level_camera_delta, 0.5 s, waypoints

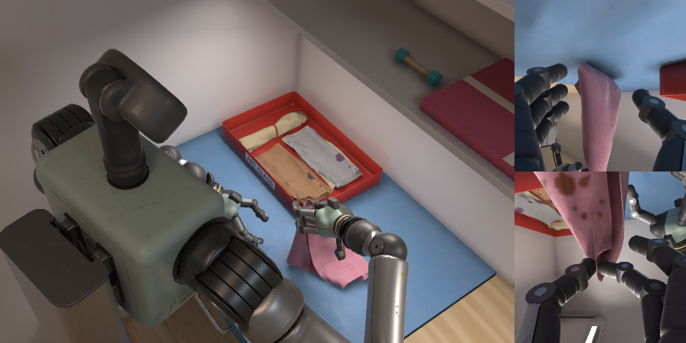R 145 1127 943, -38 50 78, -90 -1 -44, 0, tips 0 -13 146, 23 38 147, 0 5 142, -23 38 147. L 9 1271 986, 74 62 -25, 32 0 95, 70, tips 0 45 145, 23 -42 147, 0 -43 147, -23 -43 147. Base. Camera 1349, 0 73 69, 100 -1 0

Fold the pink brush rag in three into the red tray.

R502500500t500504499i500500500m500493496r500500500 L500500500500500500501t500500501i500500500m500500500r500501500 B500500500
